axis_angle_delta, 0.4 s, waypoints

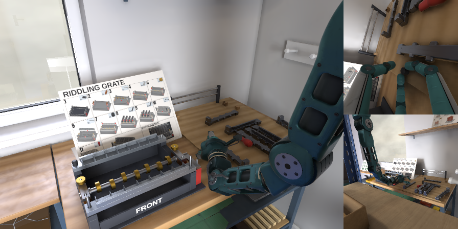R 499 54 30, 87 -15 -47, -46 8 -88, 26, tips 0 -23 152, 17 10 151, -19 11 152. Base. Camera -205 324 562, 87 -15 -46, -18 -98 -1

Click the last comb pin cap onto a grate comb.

position: -0.1 -0.1 -0.2; rotation: 0.27 0.93 0.27 0.7; gripper: 3.9; thumb: 0.0 -0.1 0.0; index: 1.0 0.5 0.2; middle: -0.6 0.3 0.1
base: 0.0 0.0 0.0
